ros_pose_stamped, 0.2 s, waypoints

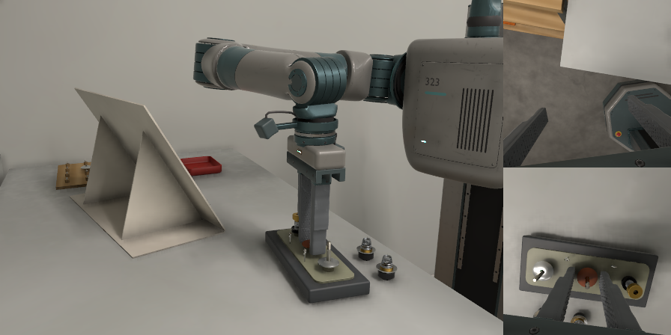R 542 -3 47, 0 0 -100, -40 -92 0, 40. L 445 372 197, 0 0 -100, 0 -100 0, 128. Base. Camera 1051 489 361, -60 -76 -26, -79 62 -1
right_pose: {position: {x: 0.5421, y: -0.0034, z: 0.0467}, orientation: {x: 0.979, y: -0.203, z: 0.002, w: 0.001}}
right_gripper: {position: 0.0395}
left_pose: {position: {x: 0.4455, y: 0.3724, z: 0.1973}, orientation: {x: 1.000, y: 0.000, z: -0.001, w: 0.001}}
left_gripper: {position: 0.1280}
base: {forward: 0.0000, left: 0.0000, turn_left: 0.000}

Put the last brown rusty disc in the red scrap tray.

right_pose: {position: {x: 0.5418, y: -0.0043, z: 0.0462}, orientation: {x: 0.979, y: -0.204, z: 0.002, w: 0.002}}
right_gripper: {position: 0.0007}
left_pose: {position: {x: 0.4456, y: 0.3723, z: 0.1973}, orientation: {x: 1.000, y: 0.000, z: -0.001, w: 0.001}}
base: {forward: 0.0000, left: 0.0001, turn_left: 0.000}
